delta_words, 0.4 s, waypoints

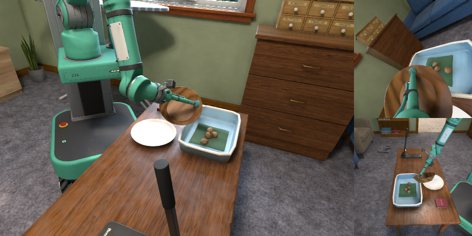R 111 438 784, 76 44 48, 18 56 -81, 0. Camera 1022, 3 55 84, 100 -5 0

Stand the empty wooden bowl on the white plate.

R left 100 down 56 near 19 tipnear 25 ccw 3 tipright 1
